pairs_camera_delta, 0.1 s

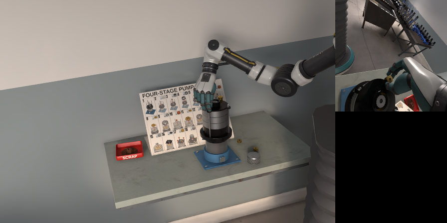R 168 -19 1414, 9 90 42, -46 42 -79, 16, tips 15 30 125, 24 62 125, 6 61 126, -10 40 66, -21 40 59. Base. Camera 880, -9 -90 -43

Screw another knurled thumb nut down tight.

position x=+0 y=+1 z=+1 rotation rx=+1.2 ry=+12.2 rz=+5.7 grip=-16 thumb thumb_x=+1 thumb_y=+10 thumb_z=-3 index index_x=-1 index_y=-3 index_z=-1 middle middle_x=+0 middle_y=-4 middle_z=-2 ring ring_x=+0 ring_y=+0 ring_z=-1 little little_x=-1 little_y=+0 little_z=-1 | base forward=+0 left=+0 turn_left=+0.0
